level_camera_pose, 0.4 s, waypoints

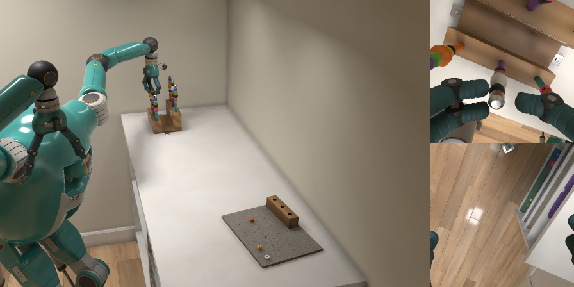R -420 606 1168, -1 100 0, 72 0 70, 126, tips 0 -75 146, 12 74 147, -12 74 147. L -295 806 2253, 0 100 0, 59 0 -81, 22, tips 0 20 129, 12 -19 131, -12 -19 131. Base. Camera 1772, 0 43 90, 100 0 0
R395652542499600500572500570126t500500500i500500500m500500500 L426701813500600500559500419022t500500500i500500500m500500500 B500500500

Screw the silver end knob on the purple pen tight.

L427701814500600500600500500023t500499500
